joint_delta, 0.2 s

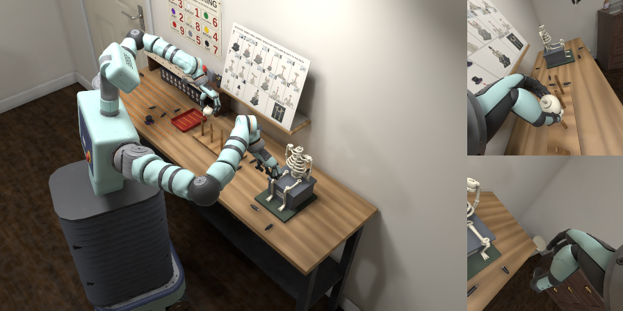R joints 85 88 -60 111 119 -135 153, 490 -396 267, 0 0 -100, 42 -91 0, 28, tips 13 11 91, 13 66 92, 5 37 62. L joints 98 75 -86 113 123 -45 25, 476 118 200, -23 -25 -94, -72 70 -1, 38, tips 12 -12 105, 19 -62 105, 4 -63 105. Torso joints 216. Base. Camera -98 -1361 1409, 31 66 -68, 91 -42 1

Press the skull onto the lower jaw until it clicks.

R495503503499495507492501t500500500i500500500m500500500 L503497499500497499505485t503459484i498522493m500523491 B500476509
